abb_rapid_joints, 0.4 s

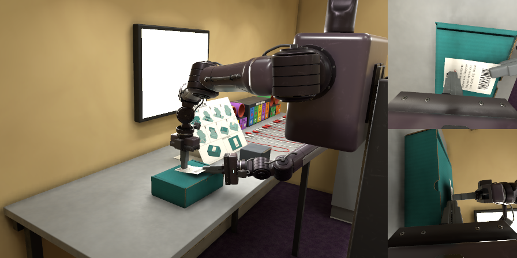R joints 4 39 -64 101 37 -1 -56, 484 -62 1009, 89 43 -12, 14 0 99, 0. L joints 83 -12 -112 36 -72 12 52, 572 -38 1009, 0 0 -100, -100 0 0, 0. Torso joints 915. Base. Camera -175 902 1474, 58 -77 -25, -80 -61 3
T_ROB_R: MoveAbsJ [3.7,39.2,-64.0,100.5,36.9,-0.8,-56.5], vmax, fine, tool0;
T_ROB_R: g_MoveTo 0.2;
T_ROB_L: MoveAbsJ [83.3,-12.2,-111.9,36.5,-72.1,11.9,51.9], vmax, fine, tool0;
T_ROB_L: g_MoveTo 0.0;
Set_torso [915.2];
Set_base [0.0,0.0,0.0];

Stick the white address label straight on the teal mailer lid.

T_ROB_R: MoveAbsJ [3.8,39.2,-63.9,100.4,36.7,-0.8,-56.2], vmax, fine, tool0;
T_ROB_R: g_MoveTo 15.2;
T_ROB_L: MoveAbsJ [82.5,-13.0,-112.6,34.8,-71.6,12.2,51.4], vmax, fine, tool0;
T_ROB_L: g_MoveTo 0.4;
Set_base [0.0,0.1,0.0];
